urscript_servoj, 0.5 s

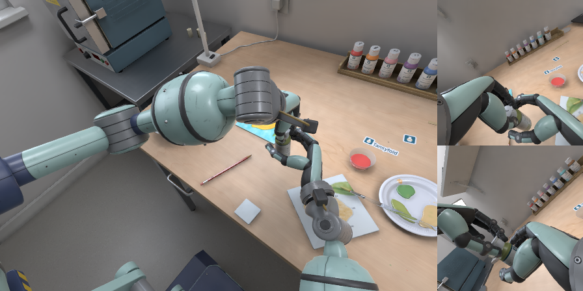R joints 25 21 -34 91 92 -21 29, 602 3 893, 5 100 -3, 100 -5 1, 49, tips 16 19 124, 21 81 126, 4 86 125, -12 88 122. L joints 65 7 -60 91 24 -106 70, 600 -15 933, 1 0 -100, -98 -22 -1, 16, tips 15 -30 124, 25 -59 125, 7 -64 125, -11 -43 56. Torso joints 358. Camera 296 -185 1354, 36 51 -78, 65 -74 -18
servoj([0.4286, 0.3733, -0.5865, 1.5826, 1.5991, -0.3623, 0.5043]) # right
rq_move(125) # right
set_thumb([0.016, 0.019, 0.124]) # right
set_index([0.021, 0.081, 0.126]) # right
set_middle([0.004, 0.086, 0.125]) # right
set_ring([-0.012, 0.088, 0.122]) # right
servoj([1.1315, 0.1258, -1.0441, 1.5965, 0.4107, -1.8419, 1.2223]) # left
rq_move(212) # left
set_thumb([0.015, -0.030, 0.124]) # left
set_index([0.025, -0.059, 0.125]) # left
set_middle([0.007, -0.064, 0.125]) # left
set_ring([-0.011, -0.043, 0.056]) # left
set_torso([0.358])

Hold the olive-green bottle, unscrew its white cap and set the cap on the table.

servoj([0.4435, 0.2837, -0.6142, 1.5312, 1.5835, -0.3337, 0.4837]) # right
rq_move(86) # right
set_thumb([0.015, 0.007, 0.124]) # right
set_index([0.021, 0.086, 0.126]) # right
set_middle([0.004, 0.087, 0.125]) # right
set_ring([-0.012, 0.087, 0.122]) # right
rq_move(252) # left
set_thumb([0.018, -0.058, 0.113]) # left
set_index([0.022, -0.046, 0.120]) # left
set_middle([0.006, -0.050, 0.119]) # left
